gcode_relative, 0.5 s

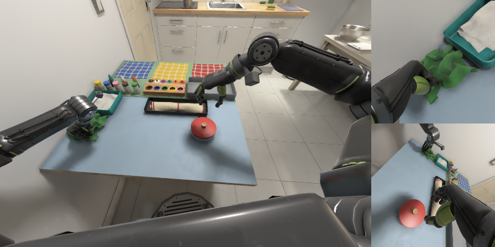R 433 -150 189, -1 0 -100, 41 91 0, 48, tips 15 15 125, 21 78 125, 4 79 125, -12 78 122, -28 81 109. L 492 396 14, -1 0 -100, -28 -96 1, 0, tips 13 -48 123, 22 -47 125, 4 -48 125, -13 -47 121, -28 -49 109. Base. Camera 96 -11 517, 60 -9 -79, -14 -99 0

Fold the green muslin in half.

T1 G91 G1 X0.2 Y0.4 Z0.0 A0.0 B0.0 C0.0 S48.6
T2 G91 G1 X0.0 Y-2.0 Z18.9 A-0.1 B-0.4 C0.0 S0.0
